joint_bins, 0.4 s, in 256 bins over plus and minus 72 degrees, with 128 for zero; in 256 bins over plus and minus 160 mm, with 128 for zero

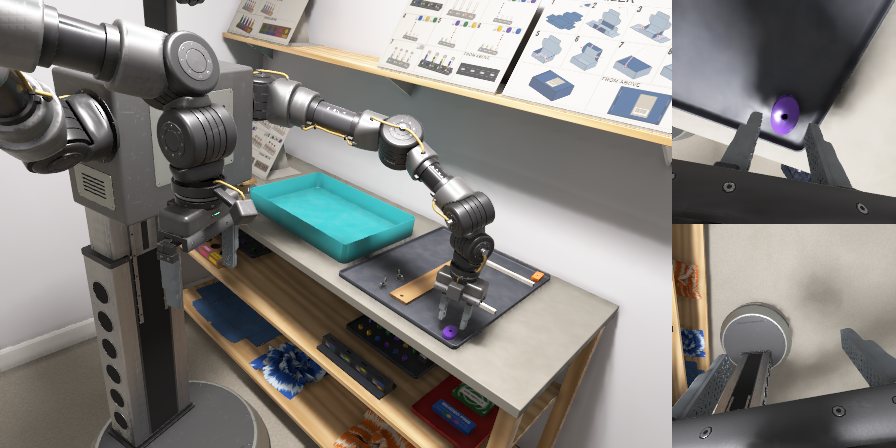R joints 135 37 -121 128 -68 27 169, 421 -260 348, 0 0 -100, 13 -99 0, 110. L joints 85 15 -123 44 -61 20 32, 659 296 52, 0 0 -100, 100 -7 0, 44. Torso joints 791. Base. Camera 860 -664 733, -44 78 -44, 84 53 9

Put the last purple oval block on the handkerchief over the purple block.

128 128 128 128 128 128 128 255 122 124 125 118 132 131 126 102 128 128 128 128
